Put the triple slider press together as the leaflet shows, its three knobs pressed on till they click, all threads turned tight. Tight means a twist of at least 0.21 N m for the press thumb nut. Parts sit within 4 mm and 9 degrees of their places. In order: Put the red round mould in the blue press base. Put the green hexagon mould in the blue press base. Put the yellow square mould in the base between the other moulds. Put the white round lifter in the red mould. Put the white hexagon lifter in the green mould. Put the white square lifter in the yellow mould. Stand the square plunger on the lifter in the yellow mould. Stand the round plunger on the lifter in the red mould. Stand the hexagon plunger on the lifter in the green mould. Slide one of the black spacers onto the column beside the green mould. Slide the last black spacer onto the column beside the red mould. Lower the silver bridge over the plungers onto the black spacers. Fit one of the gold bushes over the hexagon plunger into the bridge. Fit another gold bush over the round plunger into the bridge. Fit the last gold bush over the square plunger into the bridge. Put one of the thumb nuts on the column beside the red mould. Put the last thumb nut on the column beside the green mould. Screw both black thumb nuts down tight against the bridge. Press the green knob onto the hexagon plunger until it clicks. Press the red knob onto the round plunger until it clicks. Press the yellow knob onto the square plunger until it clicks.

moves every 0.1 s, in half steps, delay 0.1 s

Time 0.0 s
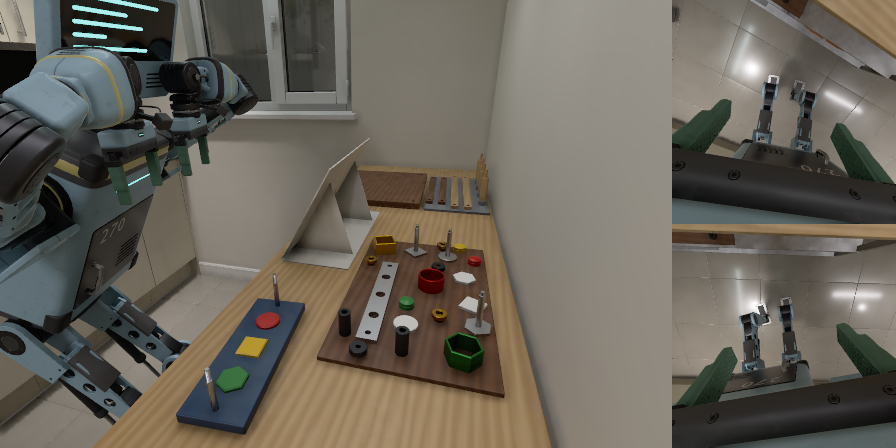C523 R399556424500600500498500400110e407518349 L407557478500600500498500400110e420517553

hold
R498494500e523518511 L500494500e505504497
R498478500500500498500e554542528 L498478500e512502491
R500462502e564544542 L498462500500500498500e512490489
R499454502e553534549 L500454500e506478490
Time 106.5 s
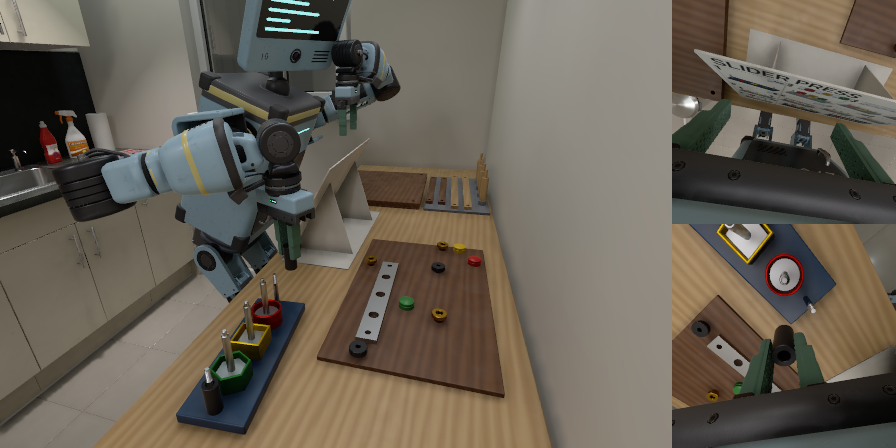C523 R473582407502600500427501568023e400543393 L506545535500600500472500404110e539514600

R459520522e457508518
R485528507
R500520500
hold
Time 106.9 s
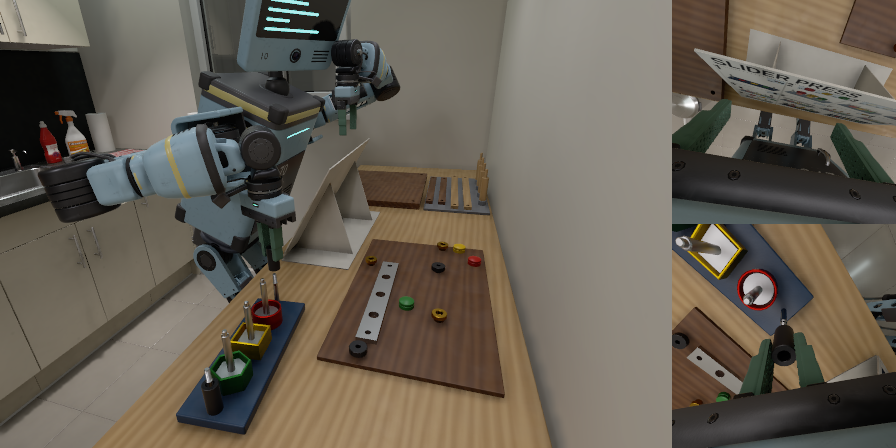C523 R466586411501600501427500568023e390545397 L506545535500600500472500404110e539513600

hold
hold
R497506500
R496512498498500501500
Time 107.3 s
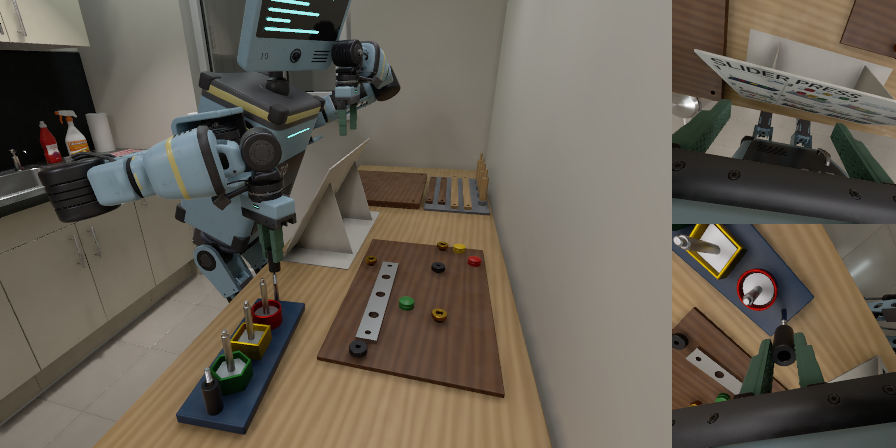C523 R466587411501600501427500568023e390545397 L506545535500600500472500404110e539514600

R496514498
R499516498
R500520500
R500526500
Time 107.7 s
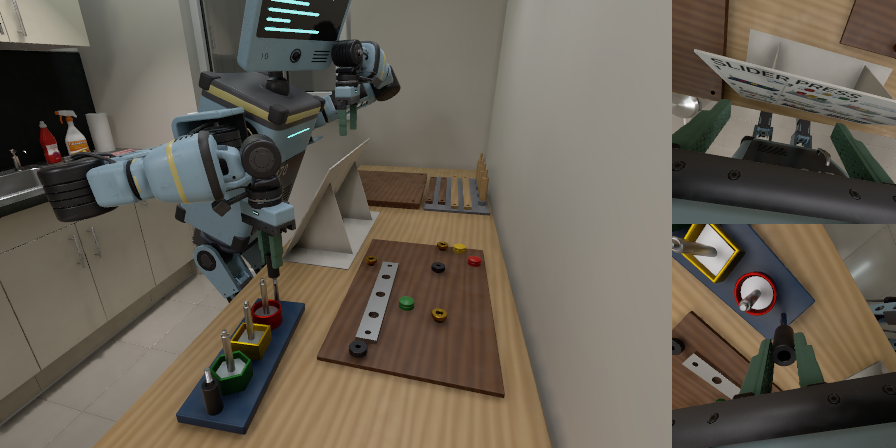C523 R465590411500600500427500568023e389545397 L506545535500600500472500404110e539514600

R500534500
R500542500
R498546501
R498544501
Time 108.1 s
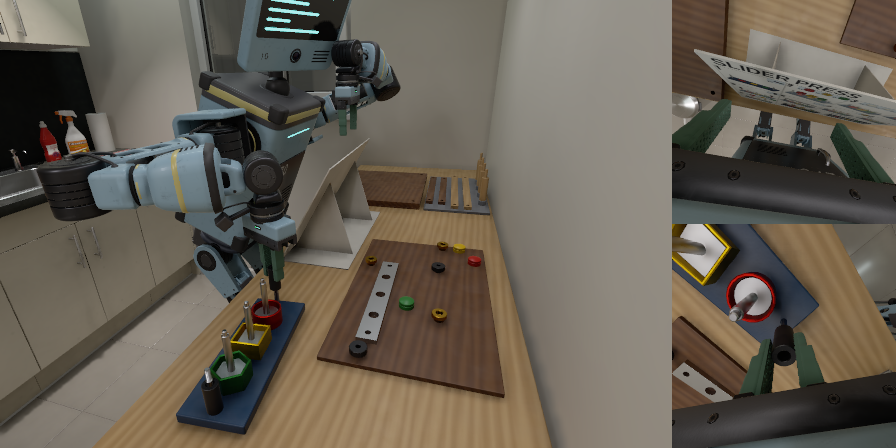C523 R465598411500600500427500568023e389544397 L506545535500600500472500404110e539514600

R498540501
R498534501
R498524501
R498516501
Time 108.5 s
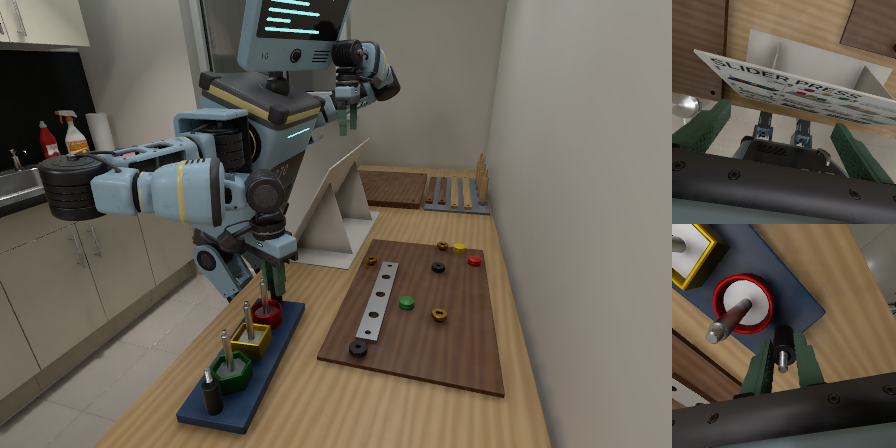C523 R466607411500600500427500568023e389544397 L506545534500600500472500404110e539514600

R498508501
hold
hold
R500500500
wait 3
R500500500500500500516
hold
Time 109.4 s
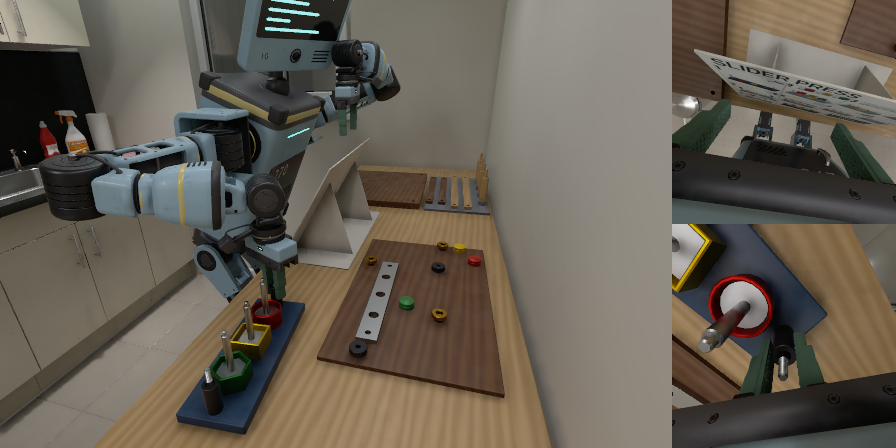C523 R466608411500600500427500568023e389544397 L506545535500600500472500404110e539514600

hold
hold
R500494500
R500482500
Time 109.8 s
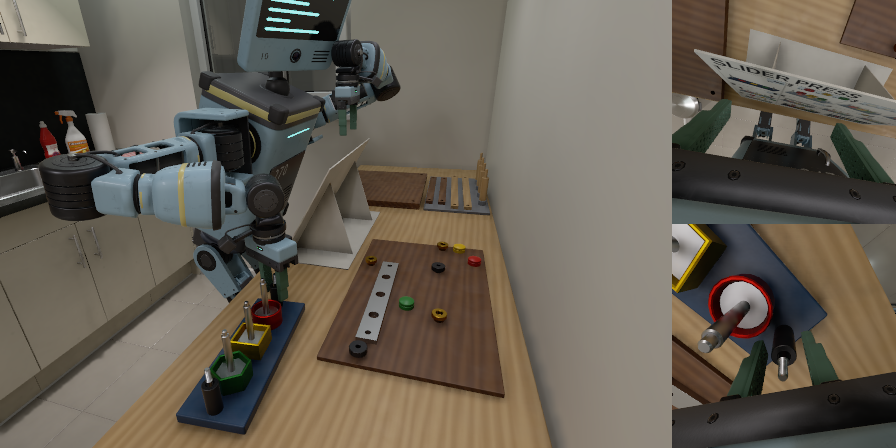C523 R466608411500600500427500568039e389544397 L506545535500600500472500404110e539514600

R501464502
R506438500
R524434503501496502500
R560460509501490502500
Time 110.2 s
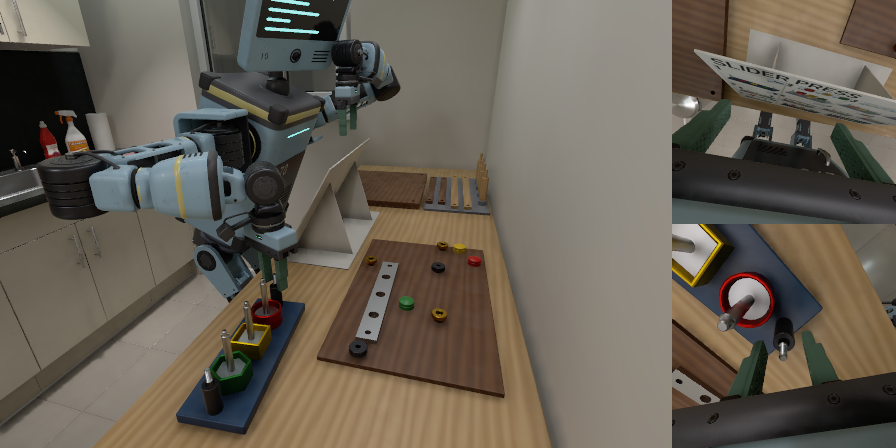C523 R466600411501600500427500568039e389543397 L506545535500600500472500404110e539514600

R590488513498484501517
R600504515498478501500
R600512515500476500500
R598518516499474498500
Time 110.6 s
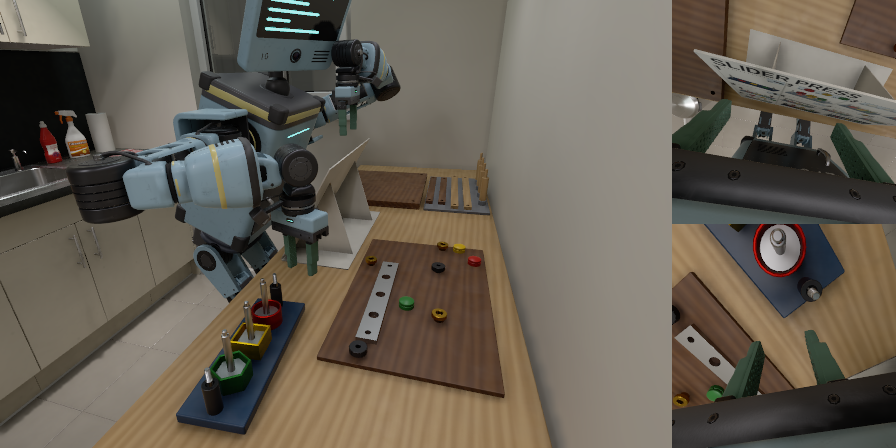C523 R483595413499600500419499559053e409543390 L506545534500600500472500404110e539513600

R597520515499474498500e604498492
R594524514500474500500e601500501
R593528513500474497500
R587536512500478497500
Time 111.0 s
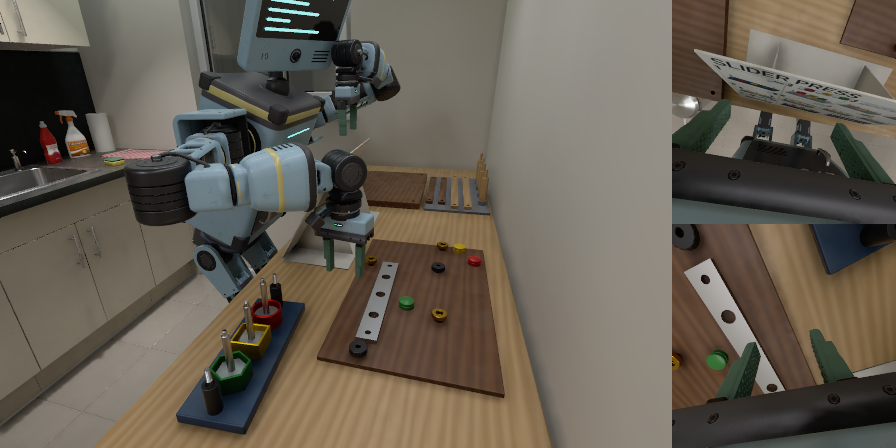C523 R504599417499600500409499542056e432543388 L506545535500600500472500404110e539513600

R574536510499482498500
R548532507500488500500
R524522503
R507510502
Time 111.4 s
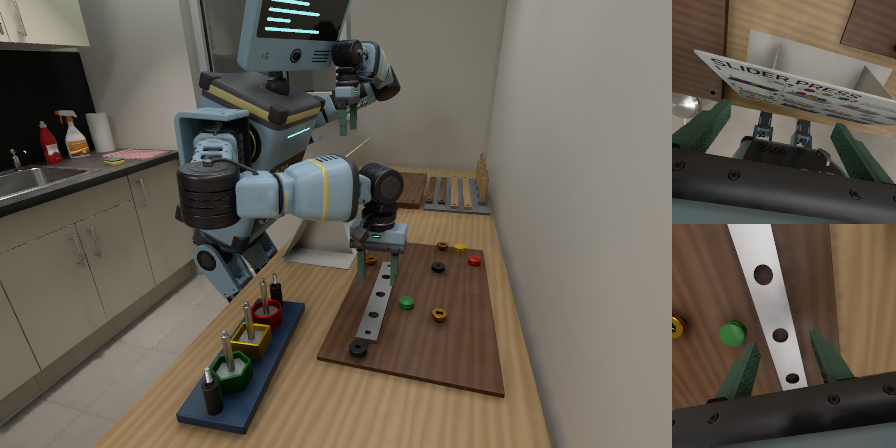C523 R520607420500600501404500529056e448546391 L506545535500600500472500404110e539513600

hold
hold
hold
R501508502500498500500
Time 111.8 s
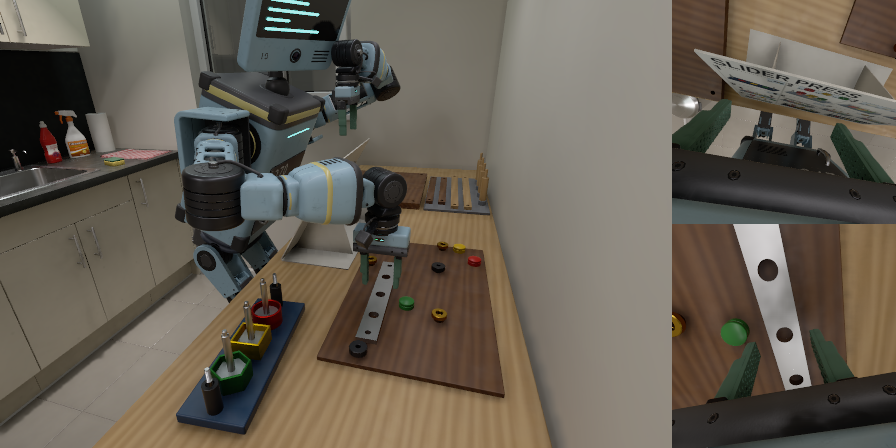C523 R521608420500600501404500529056e449547391 L506545535500600500472500404110e539513600

R500518503
R500524503
R498526501
R500524500
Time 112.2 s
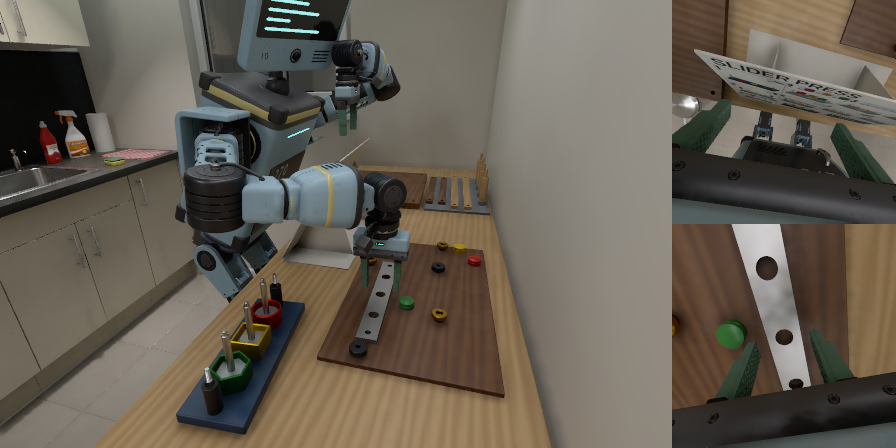C523 R521611420500600501404500528056e449548391 L506545535500600500472500404110e539514600

R500518500
R500514500
R500512500
R500508500
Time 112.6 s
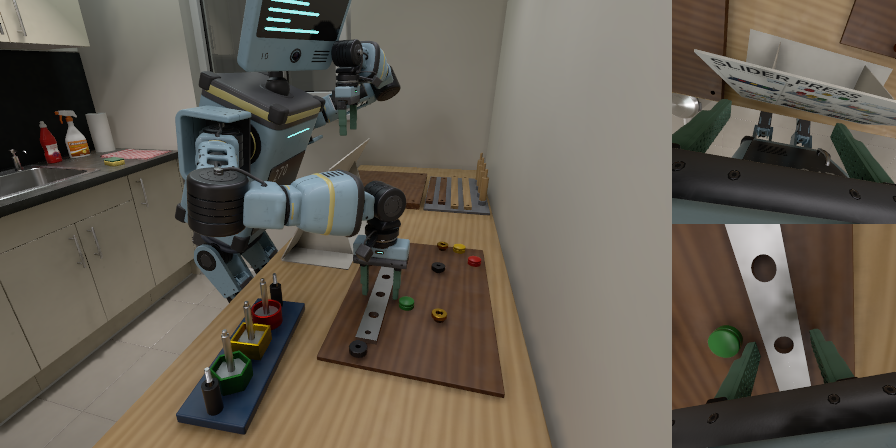C523 R521616420500600501404500528056e450550391 L506545535500600500472500404110e539513600

hold
hold
R500500500502500499474
hold
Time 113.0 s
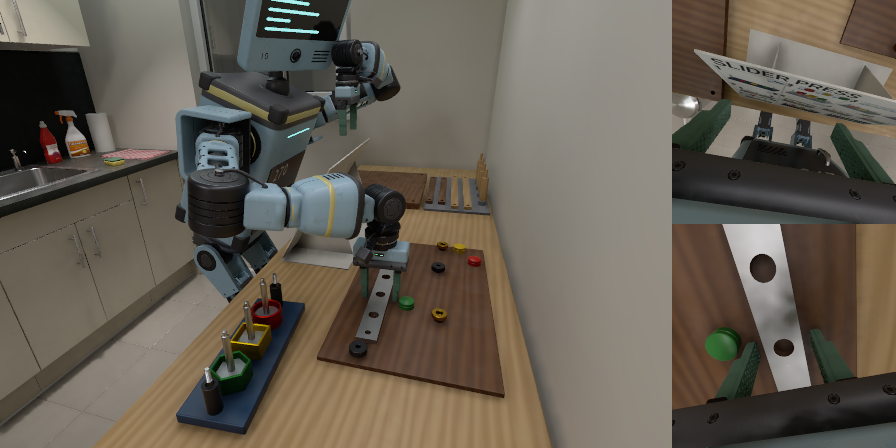C523 R521617420500600501404500528056e450550391 L506545535500600500472500404110e539513600

R500500500
hold
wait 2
R500486500
R499468498
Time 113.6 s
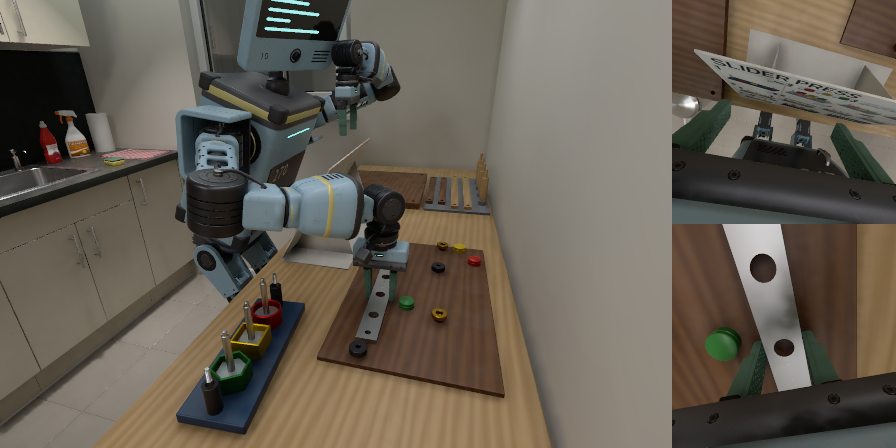C523 R521617420501600501404500528040e449550391 L506545535500600500472500404110e539513600

R489442493e485474495
R473422484
R457420471500498500500
R442432463
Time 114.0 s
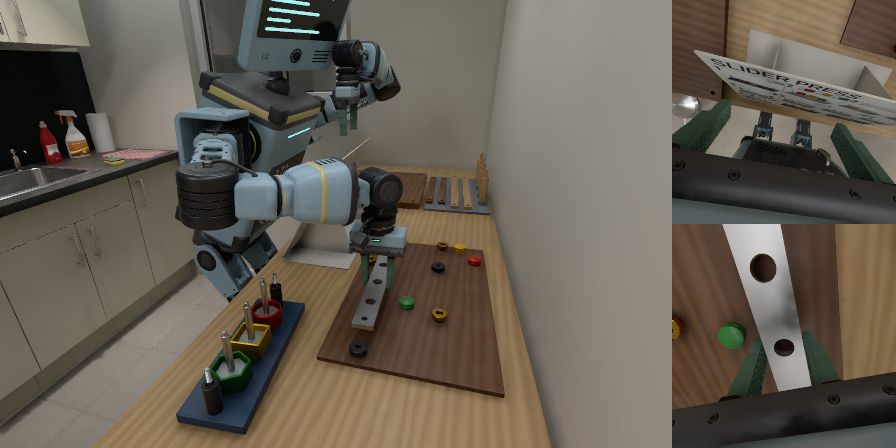C523 R518605419501600501404500528040e445546390 L506545535500600500472500404110e539513600

R432444458500498500500
R427452452500496500500
R423458450
R423462450500498503500
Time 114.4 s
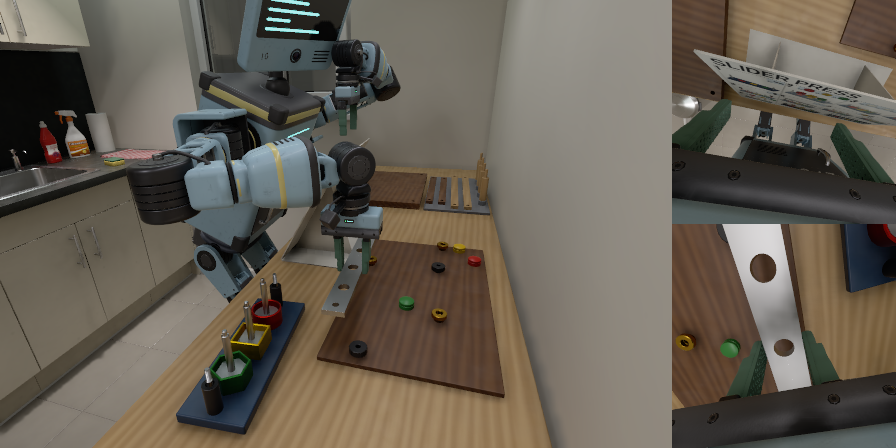C523 R504593409501600501403501525040e428543388 L506545534500600500472500404110e539514600

R422468449500496503500
R420474447
R418478447500498500500
R418480447500498500500
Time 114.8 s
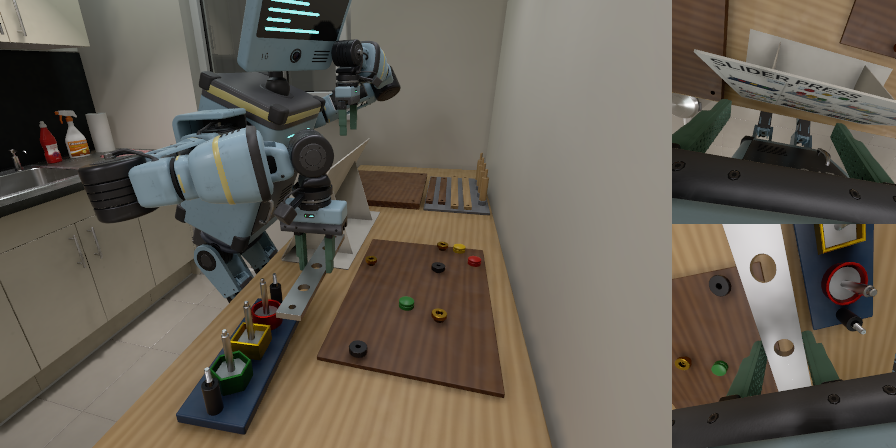C523 R487586397500600501403500523040e410542390 L506545534500600500472500404110e539514600

R416484445500498500500e426512524
R419488446500498500500
R424500452501498502500
R435514458500498503500
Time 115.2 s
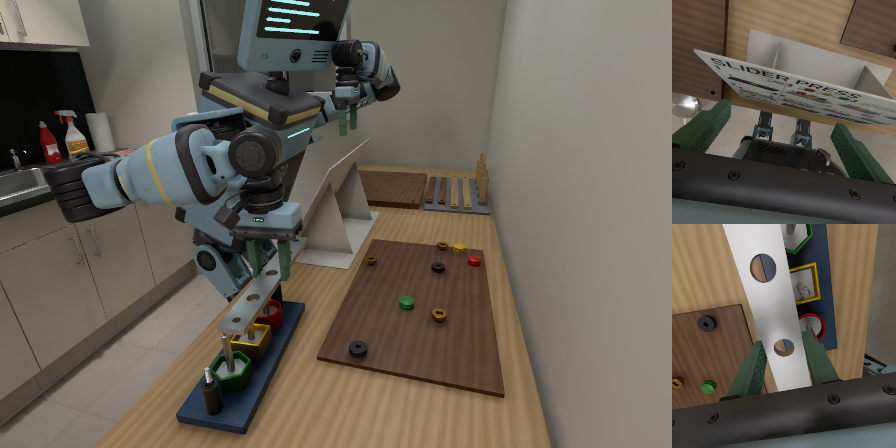C523 R468582385501600501402501521040e392544396 L506545534500600500472500404110e539514600

R462524474
R489526493
R500516500
R501504502
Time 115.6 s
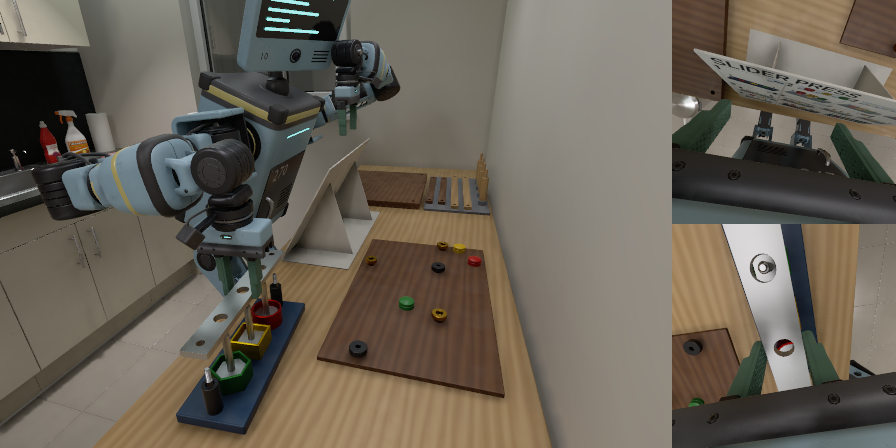C523 R459587379500600501402500520040e385545399 L506545534500600500472500404110e539514600

hold
hold
R500498500
R502502499
R502508496500498497500
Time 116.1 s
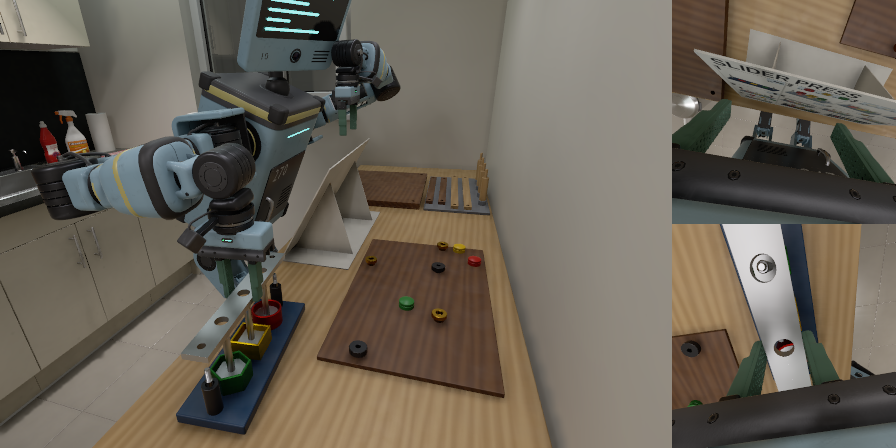C523 R459588379500600501402500520040e385545399 L506545534500600500472500404110e539514600

R502510496
R500510500500500500500
R500508500
R500508500
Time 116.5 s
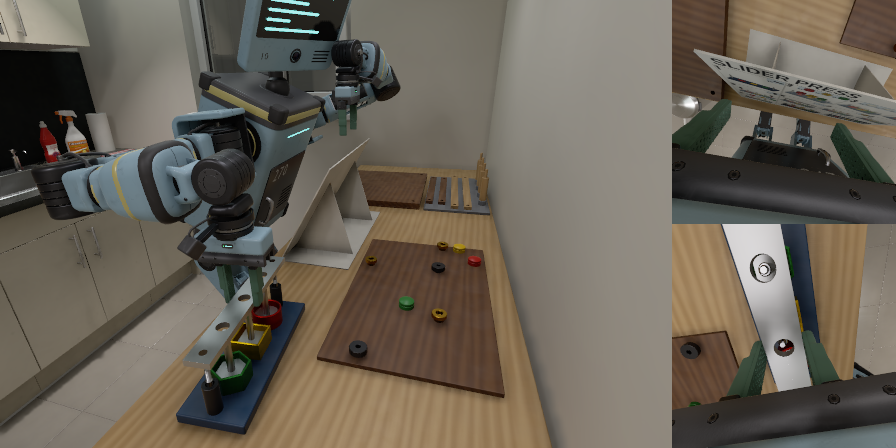C523 R459590379501600501402501520040e385545399 L506545534500600500472500404110e539514600

R500510500
R500510500
R498510501
R498510501
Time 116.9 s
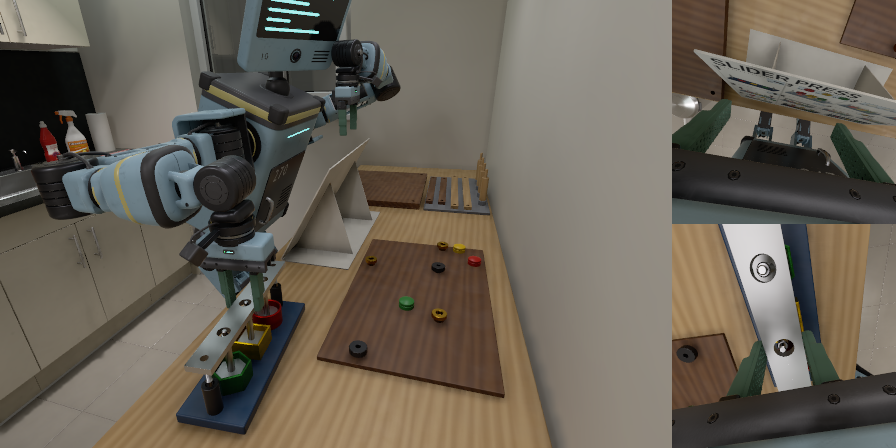C523 R460592379501600501402500520040e385545400 L506545534500600500472500404110e539514600

R500508500e500508500
R500508500
R500510500
R501510502
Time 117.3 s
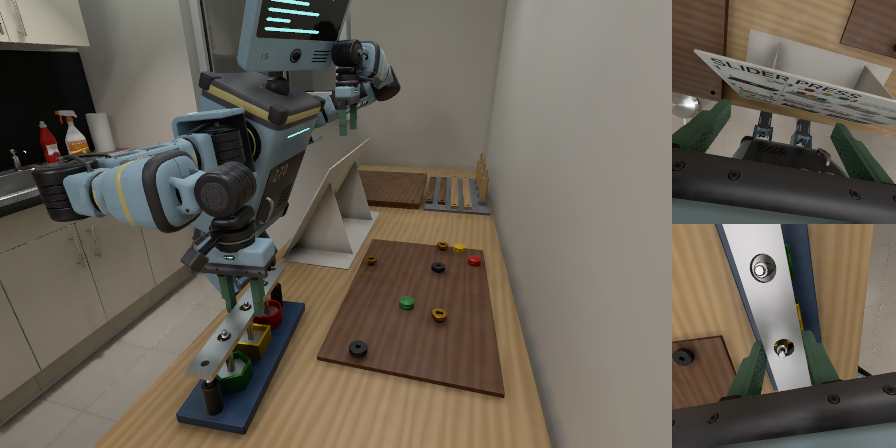C523 R460595379501600501402500520040e385545400 L506545534500600500472500404110e539513600

R501508502
R500508500
R500510500
R498510501
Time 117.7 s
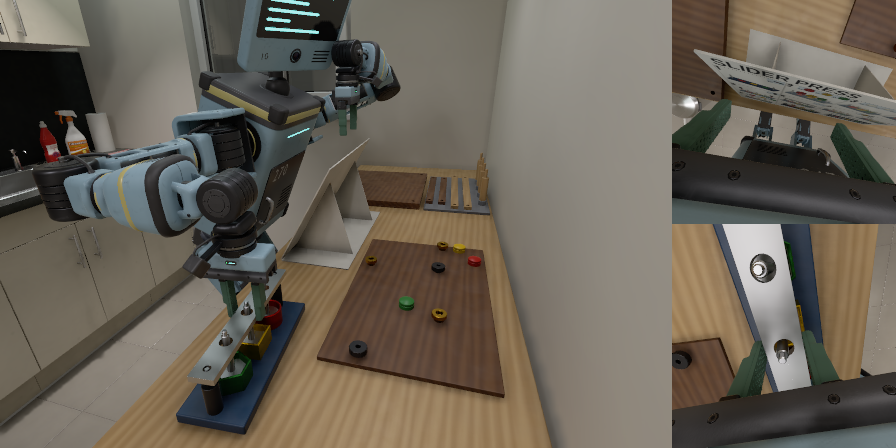C523 R460597379501600501402500520040e385545400 L506545534500600500472500404110e539514600

R500508500
R500508500
R500510500
R500510500
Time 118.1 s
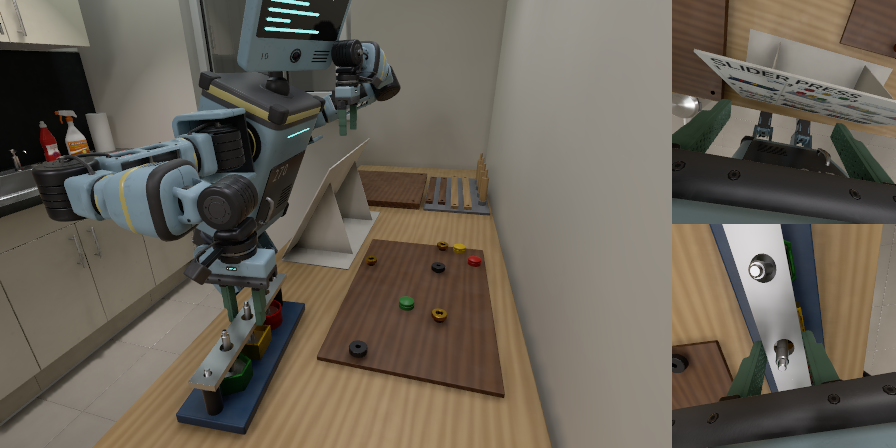C523 R460600379501600501402500520040e384545400 L506545534500600500472500404110e539514600

R500508500
hold
hold
R500500500500500500514
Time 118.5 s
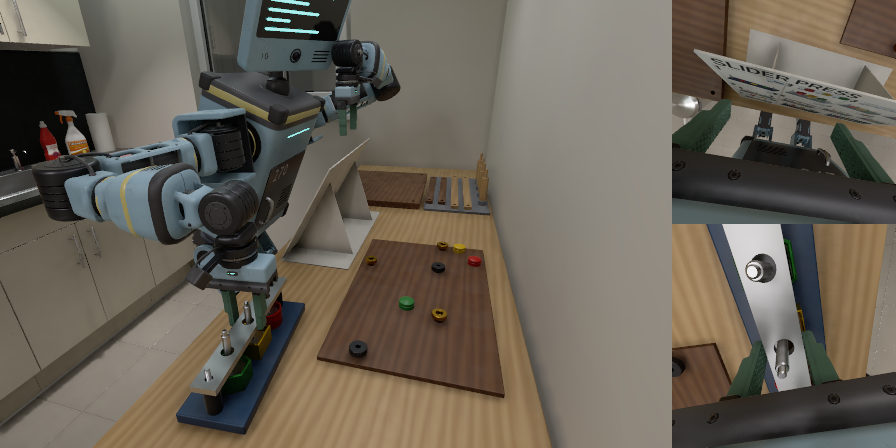C523 R460602379501600501402500520040e384545400 L506545535500600500472500404110e539514600

hold
hold
hold
hold
R500490500
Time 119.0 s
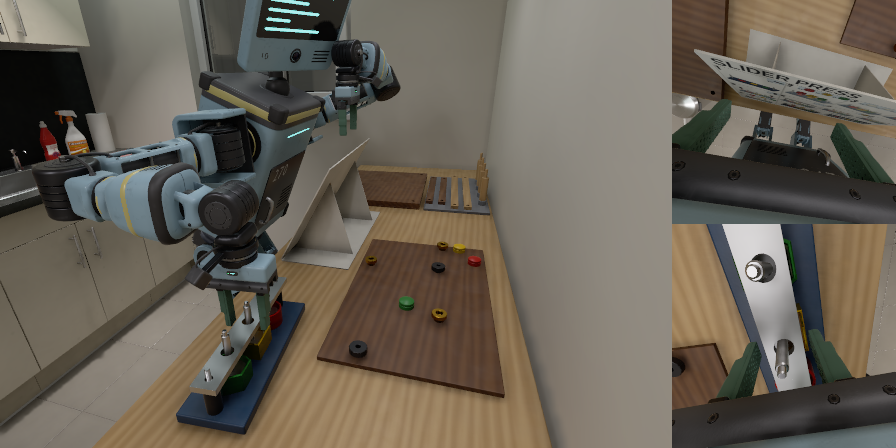C523 R460602379501600501402500520054e384545400 L506545535500600500472500404110e539514600

R500472500
R500444500
R501418502500500500492e507502496
R526424506e528502484
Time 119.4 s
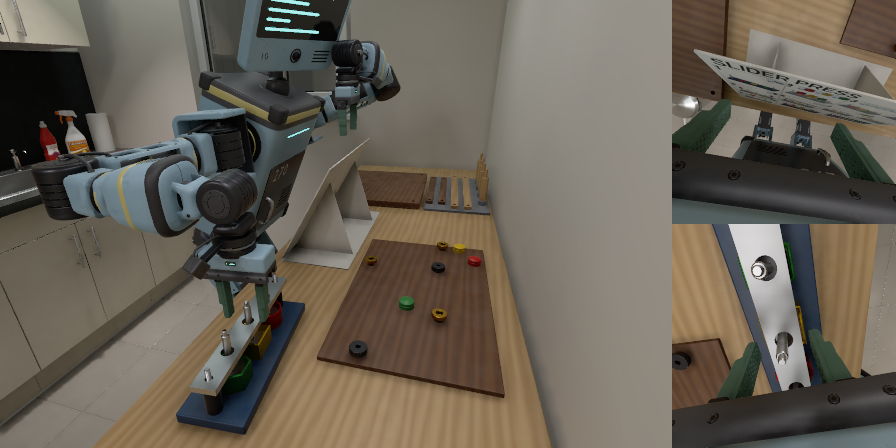C523 R460595379501600501402501520054e384545400 L506545535500600500472500404110e539514600

R561450513e558498469
R587478518
R599498523
R605508524
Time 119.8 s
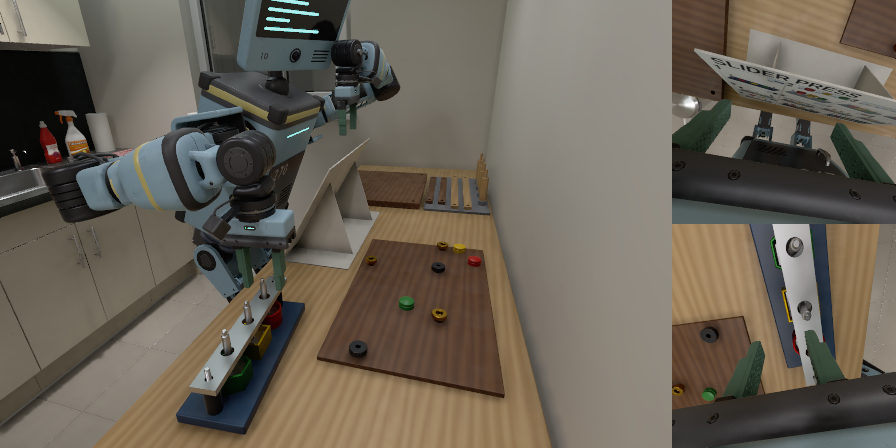C523 R471583381501600501402501520046e395544394 L506545535500600500472500404110e539513600

R603512522
R605516524499502498500
R602518523
R602520523
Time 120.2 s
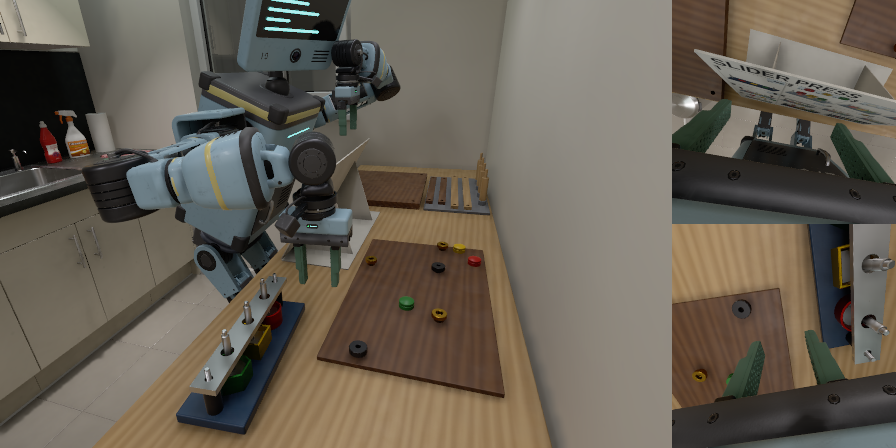C523 R494586387500600501402500520046e417542389 L506545535500600500472500404110e539513600

R602520523
R602524523e599496508
R600526522497500500500
R600528522
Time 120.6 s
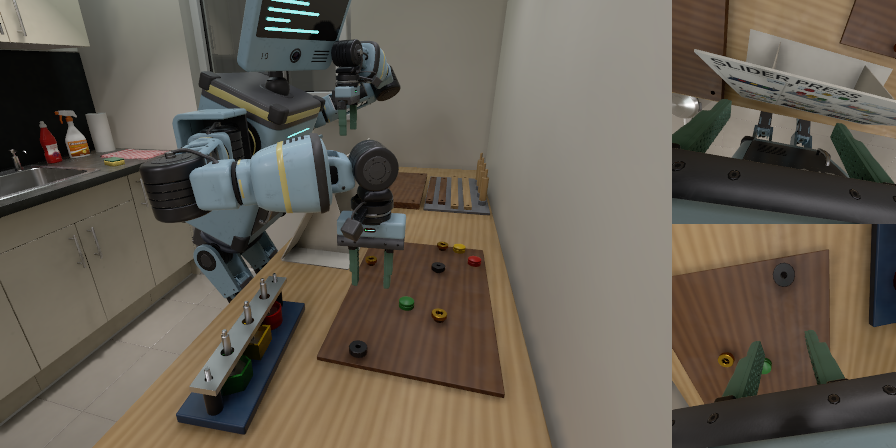C523 R517591393500600501402500521046e439542389 L506545535500600500472500404110e539514600

R600532522
R596538520
R588542520
R566540515
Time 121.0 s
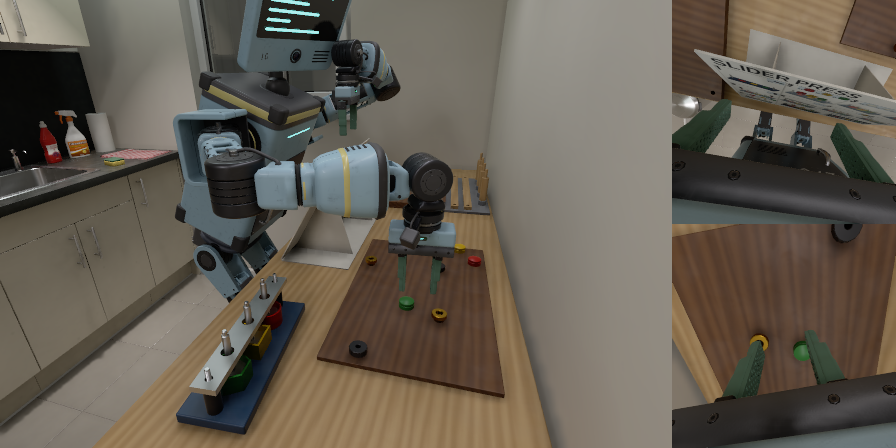C523 R539598398500600501402500521046e461544395 L506545535500600500472500404110e539514600

R541534507
R520520502
R506508500
hold
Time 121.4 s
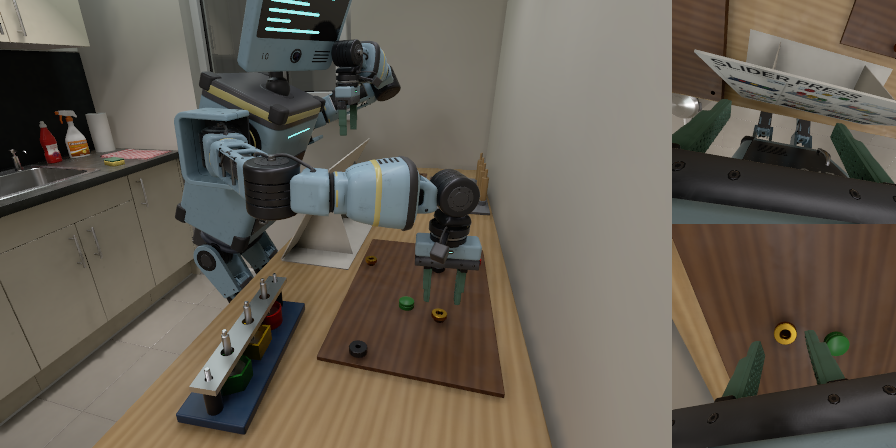C523 R549605400500600501402500521046e471547401 L506545535500600500472500404110e539514600

R499500498
hold
R498506501
R497516505
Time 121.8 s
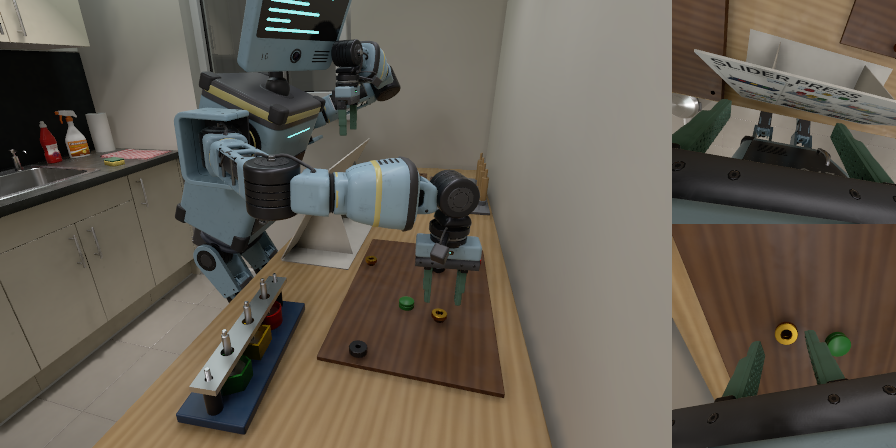C523 R549605400500600501402500521046e471547400 L506545535500600500472500404110e539514600

R497524505
R498528504
R500526503
R501522502502500499500
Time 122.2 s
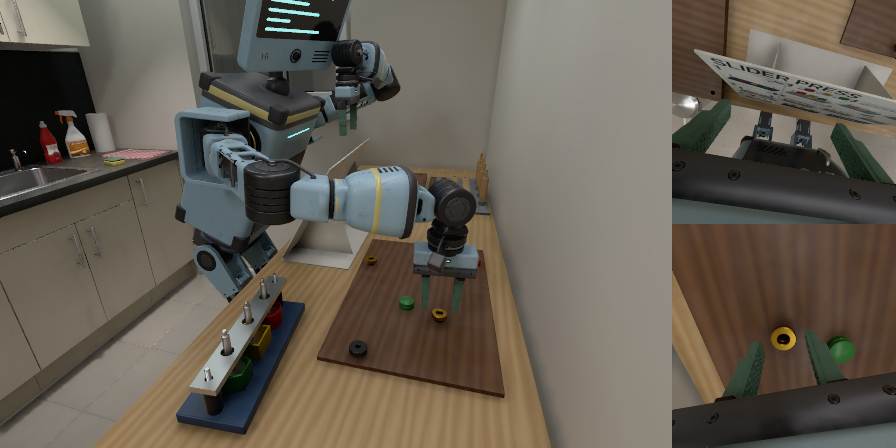C523 R548611401500600501402500521046e471549400 L506545535500600500472500404110e539514600

R500518500
R499514498
R500508500
R500504500
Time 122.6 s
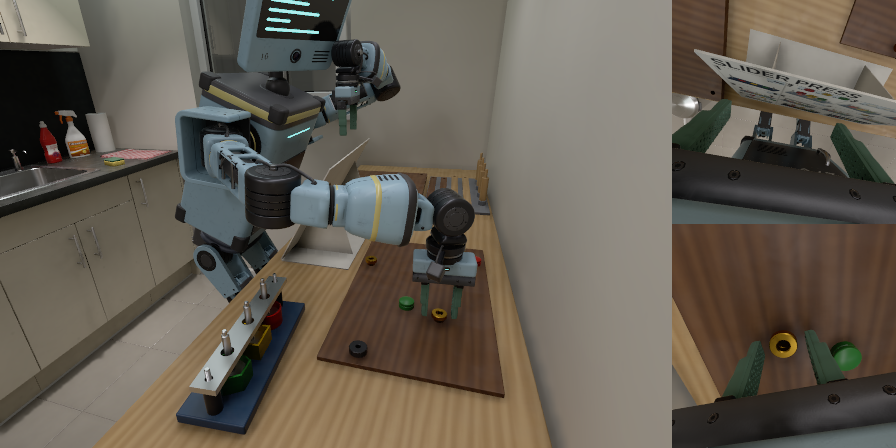C523 R548614401501600501402501521046e471551400 L506545535500600500472500404110e539514600

hold
R500500500500500500478
hold
R500502500
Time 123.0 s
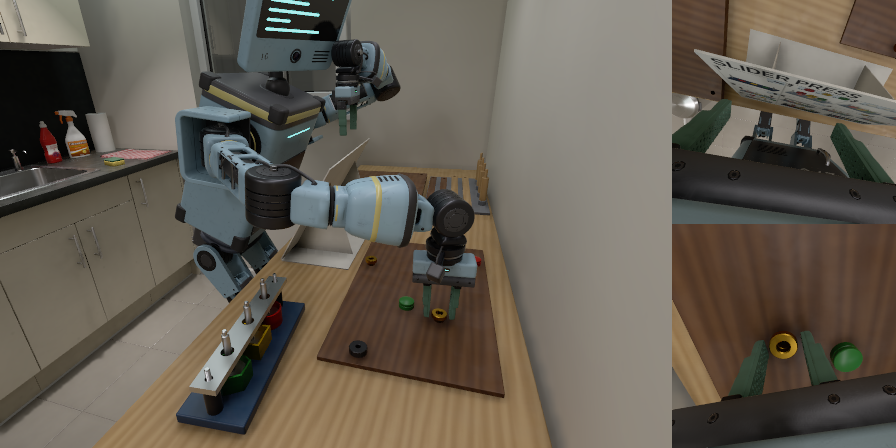C523 R549615401501600501402501521031e471551400 L506545535500600500472500404110e539514600

hold
hold
hold
R500486500
R496466498
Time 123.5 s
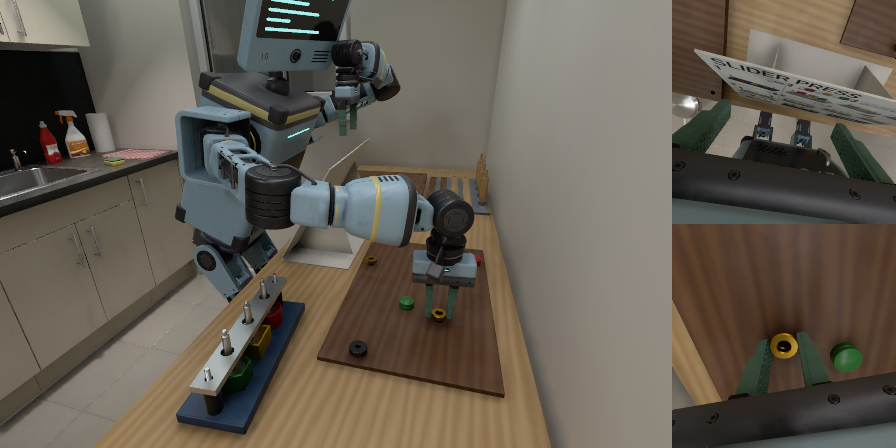C523 R548615401501600501402501521029e471551401 L506545535500600500472500404110e539514600

R478444490
R455430481
R431434472501500502500e435466467
R419448467
